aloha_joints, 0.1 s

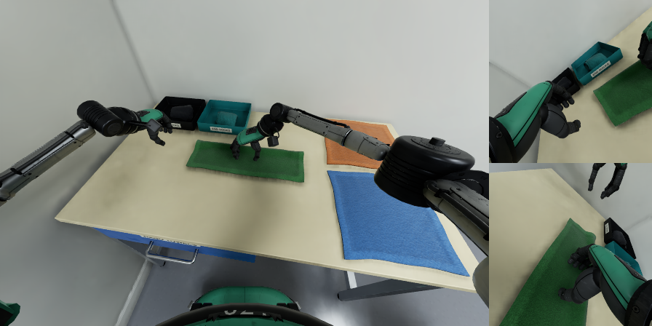R joints 74 19 -83 56 104 -54 -55, 578 -5 832, 0 1 -100, 17 98 1, 55, tips 15 12 125, 21 82 125, 4 82 126, -12 83 122, -28 85 110. L joints 39 58 -36 106 43 -53 28, 578 269 936, 22 -2 -98, -96 18 -22, 36, tips 15 -22 124, 21 -72 125, 4 -72 125, -13 -72 121, -27 -74 109. Torso joints 276. Base. Head 0 44. Camera 121 0 1327, 65 0 -76, 0 -100 0
[0.672, 1.019, -0.632, 1.854, 0.751, -0.928, 0.493, 0.37, 0.015, -0.022, 0.124, 0.021, -0.072, 0.125, 0.004, -0.072, 0.125, -0.013, -0.072, 0.121, -0.027, -0.074, 0.109, 1.297, 0.326, -1.451, 0.977, 1.823, -0.937, -0.963, 0.58, 0.015, 0.012, 0.125, 0.021, 0.082, 0.125, 0.004, 0.082, 0.126, -0.012, 0.083, 0.122, -0.028, 0.085, 0.110, 0.276, 0.000, 0.000, 0.000, 0.002, 0.768]

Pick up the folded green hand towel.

[0.672, 1.019, -0.632, 1.855, 0.751, -0.928, 0.493, 0.37, 0.015, -0.022, 0.124, 0.021, -0.072, 0.125, 0.004, -0.072, 0.125, -0.012, -0.073, 0.122, -0.028, -0.074, 0.109, 1.288, 0.322, -1.450, 0.969, 1.822, -0.933, -0.972, 0.58, 0.015, 0.011, 0.125, 0.021, 0.082, 0.125, 0.004, 0.082, 0.126, -0.012, 0.083, 0.122, -0.028, 0.085, 0.109, 0.276, 0.000, 0.000, 0.000, 0.000, 0.768]
